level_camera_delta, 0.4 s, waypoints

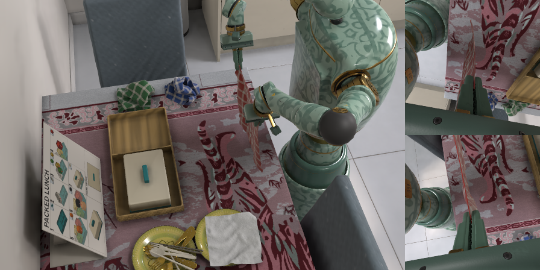R 114 1316 1340, 9 88 -46, -98 0 -19, 2. L 167 1317 1075, -5 95 31, -98 0 -18, 2. Base. Camera 1629, -1 79 61, 100 1 0

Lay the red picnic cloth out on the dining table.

R392604479500500500498 L392605477500500500498 B500500500
